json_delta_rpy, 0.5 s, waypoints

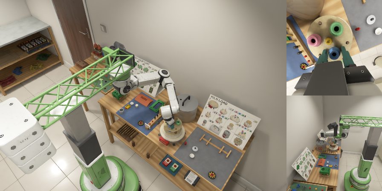R 490 -335 969, 25 -6 -97, -26 -96 -1, 47. Base. Camera -358 -868 2305, 51 49 -71, 66 -75 -4

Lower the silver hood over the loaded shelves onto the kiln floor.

{"arm": {"position": {"x": 0.2, "y": 0.0, "z": 24.8}, "rotation": {"roll": 0.0, "pitch": 0.0, "yaw": -1.3}}}
